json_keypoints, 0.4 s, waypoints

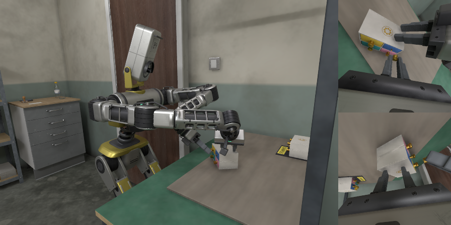R 520 83 95, -27 60 -75, -91 -41 -1, 36. L 452 26 87, 67 32 -67, 64 -70 30, 13. Base. Camera 844 -687 434, -63 75 -21, 77 64 -3
{"right": {"points": [552.5, 10.6, 185.6, 545.9, 94.3, 95.3, 494.5, 70.9, 95.0]}, "left": {"points": [371.6, -11.6, 167.6, 462.5, 14.7, 91.9, 441.1, 38.2, 81.7]}, "base": [0.0, 0.0, 0.000]}

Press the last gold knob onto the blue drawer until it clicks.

{"right": {"points": [551.7, 12.8, 171.4, 545.2, 94.5, 79.4, 493.8, 71.1, 79.5]}, "left": {"points": [376.7, -0.4, 147.7, 463.7, 30.1, 70.4, 450.9, 44.2, 64.1]}}
